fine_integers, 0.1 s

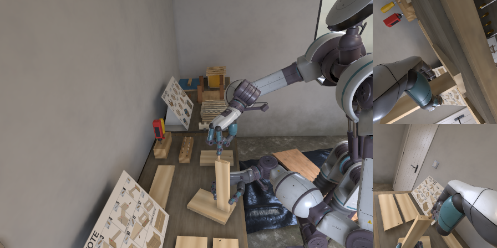R 545 236 1158, 18 30 -94, 73 59 33, 0, tips 30 54 100, 26 60 154, 9 54 93. L 532 243 918, 45 89 -9, -89 45 3, 48, tips 22 -23 153, 30 -91 154, 6 -91 155. Base. Camera 531 980 1704, 15 -86 -49, -99 -12 -9
54467,23568,115795,12889,27657,5445,0,2963,5404,9994,2593,5968,15356,868,5431,9275,53180,24274,91773,-8827,14910,8504,4818,2174,-2280,15335,3012,-9144,15431,597,-9134,15471,0,0,0

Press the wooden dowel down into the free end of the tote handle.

54477,23570,115559,12876,27677,5449,0,2973,5512,9977,2593,6168,15456,881,5419,9346,53181,24274,91773,-8838,14914,8493,3345,2575,-6477,14035,2952,-6436,14631,658,-7827,15154,-4,-3,1
